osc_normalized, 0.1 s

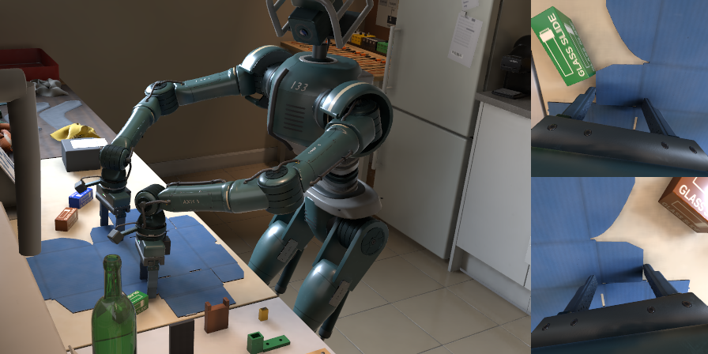R 543 -151 778, 5 -5 -100, 15 -99 5, 81. L 546 143 778, 7 4 -100, -16 -99 -5, 82. Base. Camera 989 1399 1602, -47 -80 -38, -87 48 6

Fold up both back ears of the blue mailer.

[0.001, 0.008, 0.028, 0.033, -0.099, -0.053, -0.45, 0.005, -0.008, 0.031, -0.035, -0.097, 0.046, -0.45, 0.000, 0.000, 0.000]
